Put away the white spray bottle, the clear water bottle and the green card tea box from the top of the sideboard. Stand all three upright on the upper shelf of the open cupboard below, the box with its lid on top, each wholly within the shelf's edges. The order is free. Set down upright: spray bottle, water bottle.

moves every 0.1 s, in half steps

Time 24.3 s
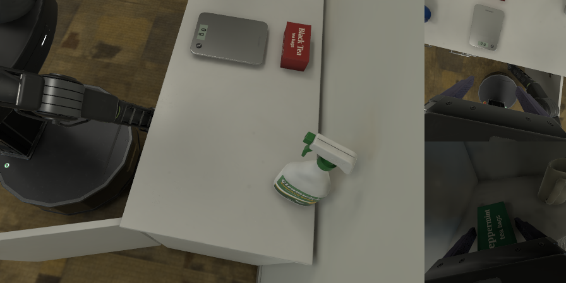C566 R511754364575566506509500400102e424637334 L464604397500600500482500402110e393528443

R466464497
R453450495
R445440493
R436432493
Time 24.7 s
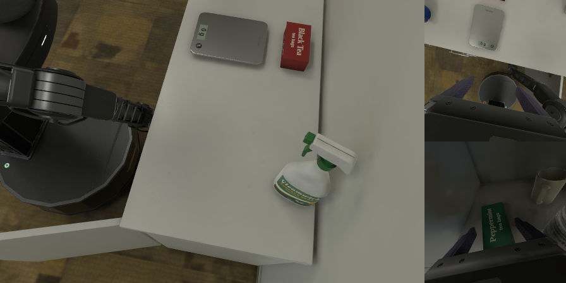C566 R502744363575566506509500400102e430623328 L464604397500600500482500402110e393528443

R429426494501502503500
R427424495499502506500e512418470
R426426497497502510500
R425426494498502513500
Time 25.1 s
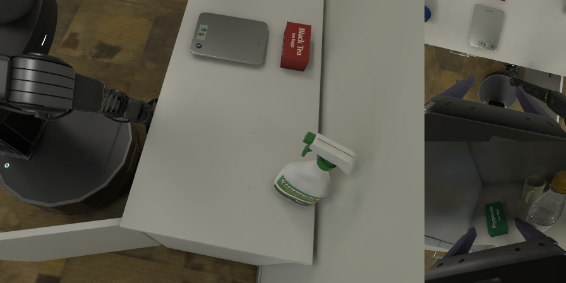C566 R486728362572570505508500400102e432605322 L464604397500600500482500402110e393528443

R427424495498502513500
R428422496498504513500
R431418495499506511500
R437414491500508509500
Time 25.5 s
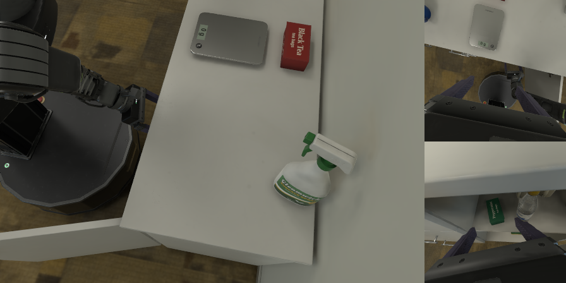C566 R470711362565576503505500400102e430585319 L464604397500600500482500402110e393528443

R447410490498510508500e472410489
R456406485499514506500e464408487
R466402483500516504500e455408487
R476402481499518502500e449410491
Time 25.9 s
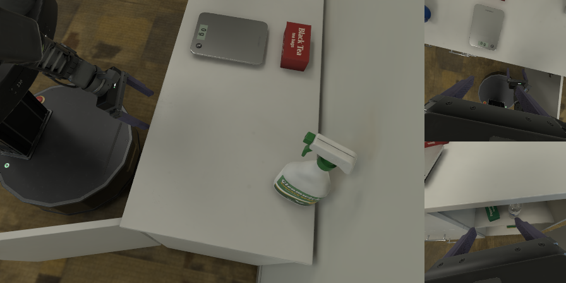C566 R460690358562579498496500400102e423565316 L464604397500600500482500402110e393528443

R494406477499520497500e447420490
R513414469498520495500
R533424460498518490508
R555432451498514486500
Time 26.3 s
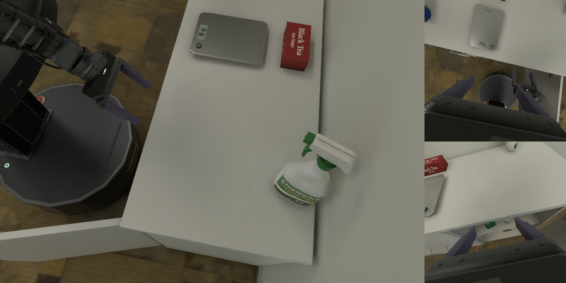C566 R461673353563577489483500401102e411550313 L464604397500600500482500402110e393528443

R572442444495512482500
R581450440495512482500
R585458441496510480500
R585466441494506479500
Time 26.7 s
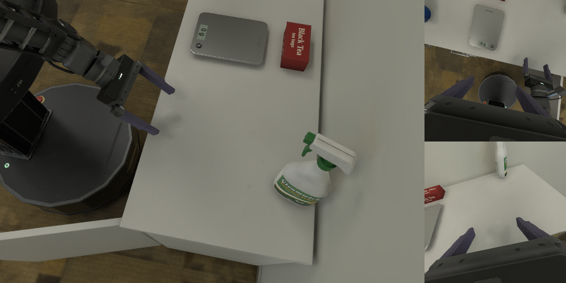C566 R479660339572567480474500404110e406546309 L464604397500600500482500402110e393528443

R586470442493506479500e512518481
R589472441494506479500
R588474443494504479500
R588476443493502479500
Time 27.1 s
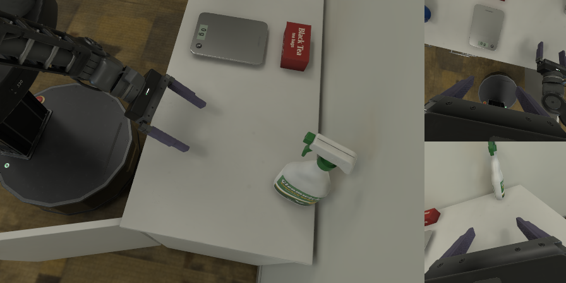C566 R499654325580554474470500405110e409551305 L464604397500600500482500402110e393528443

R587480445493502479500
R590482444494504479500
R589482446494502479500
R586482447494502479500
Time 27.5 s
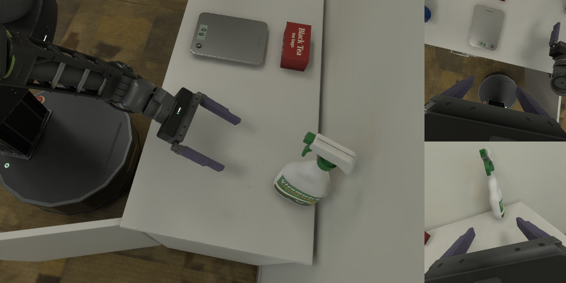C566 R517651314586542470467500405110e415558304 L464604397500600500482500402110e393528443

R577484453494502481500e526546488
R563488462495500484500
R548490470497500487500
R535492479498500490500
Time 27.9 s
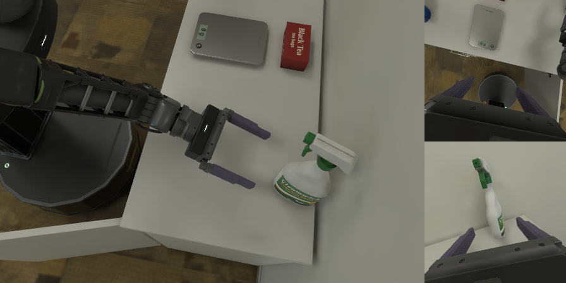C566 R534648303590529468466500406110e419567302 L464604397500600500482500402110e393528443

R520496487
hold
hold
R499496502
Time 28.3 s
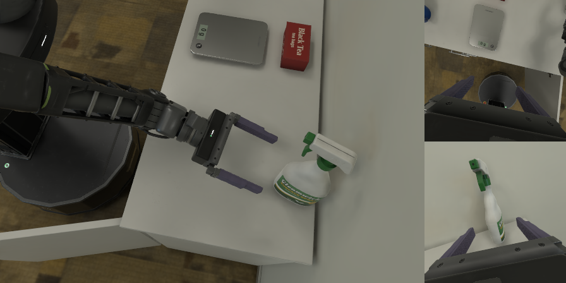C566 R537648302591527467466500406110e420568302 L464604397500600500482500402110e393528443

hold
R507500499
R521506494
R539512488
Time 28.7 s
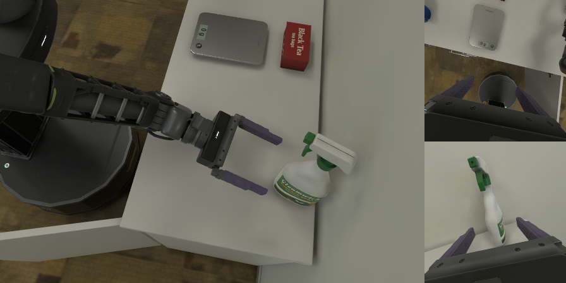C566 R539648301591527467466500406110e421570302 L464604397500600500482500402110e393528443

R556516481499498497500
R564516478499498497494
R562516477
R556512481
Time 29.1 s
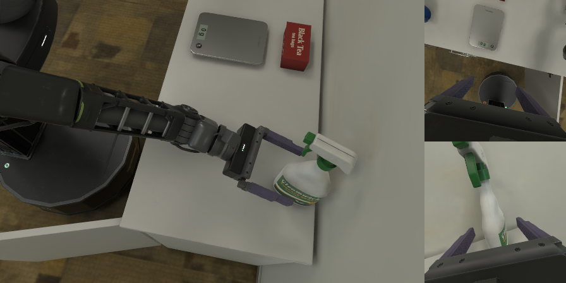C566 R554653296591526468467500406110e426581305 L464604397500600500482500402110e393528443

R554510482
R546508484
R532506489
R519504494
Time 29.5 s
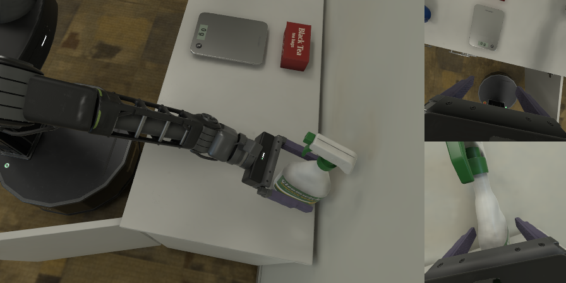C566 R564655293591526468467500406104e429592308 L464604397500600500482500402110e393528443

R506500496
hold
hold
R497500501500500500460
R497498501500500500460
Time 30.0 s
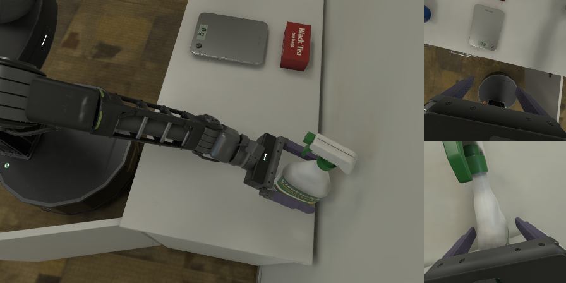C566 R564655292591526468467500406104e430593309 L464604397500600500482500402110e393528443

R498498499500500500460
R498498499500500500460
R497498501500500500460
R497498501500500500460
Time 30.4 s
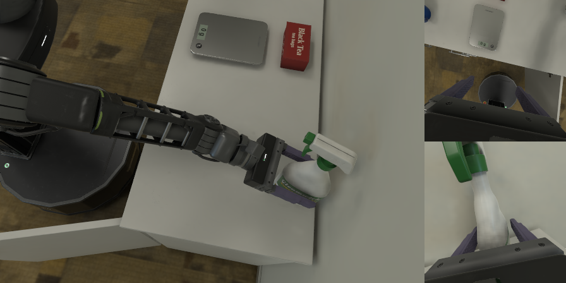C566 R564655292591526468467500406079e430593309 L464604397500600500482500402110e393528443

hold
hold
R498498499
hold
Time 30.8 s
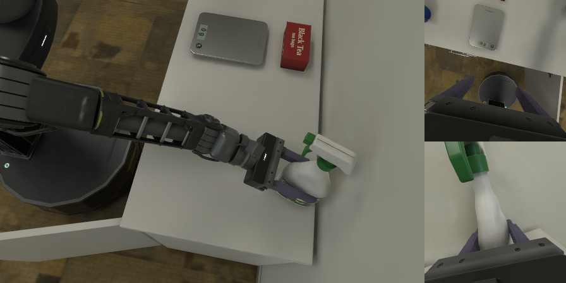C566 R564655292591526468467500406059e430593309 L464604397500600500482500402110e393528443

R498488499
R498474499
R498458499
R500450500
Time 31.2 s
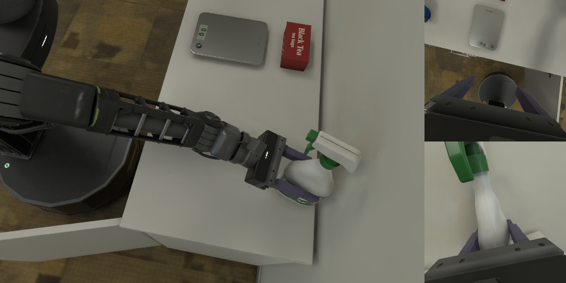C566 R564650292591526468467500406059e429590309 L464604397500600500482500402110e393528443

R497464501
R497480501
hold
R499492502
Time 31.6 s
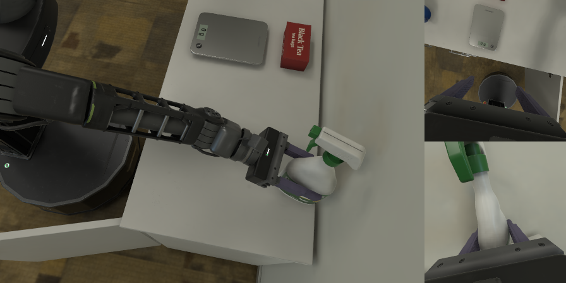C566 R564648292591526468467500406059e429587308 L464604397500600500482500402110e393528443

hold
hold
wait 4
R480496495500498500500
R460498487500494500500
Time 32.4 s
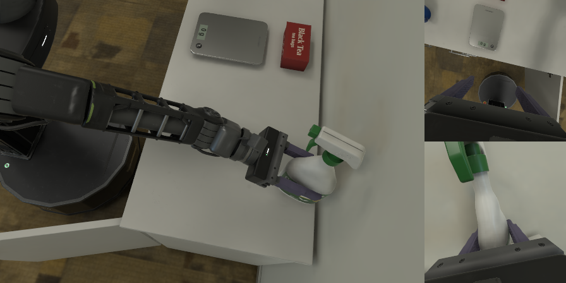C566 R564647292591526468467500406059e428586307 L464604397500600500482500402110e393528443

R434502476500490500500
R412504470500488500500e456454422
R398502472500484500500e444452419
R391498477500482500500
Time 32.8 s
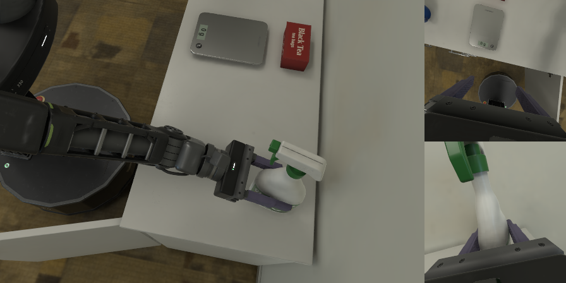C566 R545649287594526477476500403059e418575292 L464604397500600500482500402110e393528443

R386496482500482500500
R386494486500480500500
R386492491500478500500
R385490495501478498500
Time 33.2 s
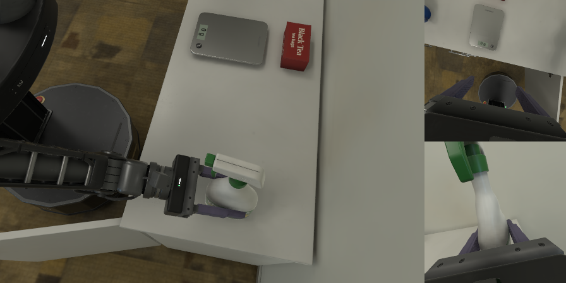C566 R520648283596526491491499400059e403564280 L464604397500600500482500402110e393528443

R385488499501480498500
R383486503500480500500
R384484505500478500500
R383484507500476500500
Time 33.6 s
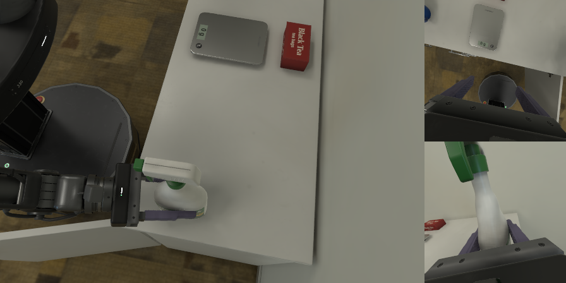C566 R495646284596526506507500400059e386555275 L464604397500600500482500402110e393528443

R384486510500478500500
R383486512500478500500
R384492514500478500500
R382502518502480501500
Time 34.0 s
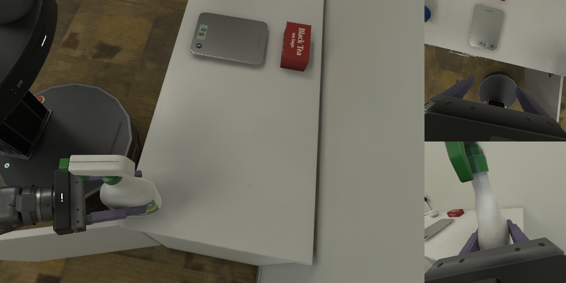C566 R469644286594526522523499403059e372548275 L464604397500600500482500402110e393528443

R386518524502482501500
R391536527500484500500
R405556534500490500500
R421572539502496501500
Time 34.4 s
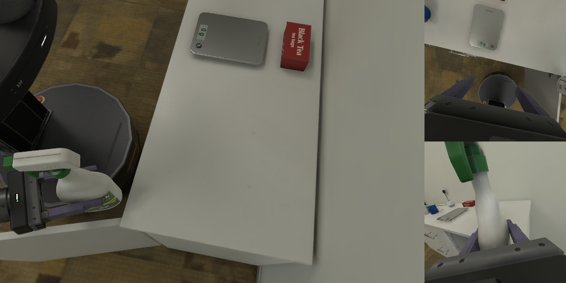C566 R449649290591526531533499406059e367551271 L464604397500600500482500402110e393528443

R441586542e508588439
R459596542502504501500e511610436
R474602543502508501500e515624443
R486604542501510503500e501634453
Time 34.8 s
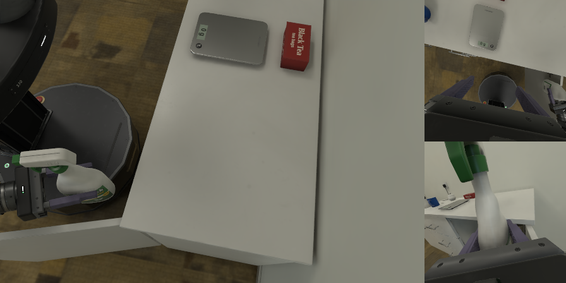C566 R437673300592525529530500405059e370574258 L464604397500600500482500402110e393528443

R498604539501512503500e488638465
R508602538499514502500e490638479
R515602538499514502500e480644495
R518602536501514503500e478640509
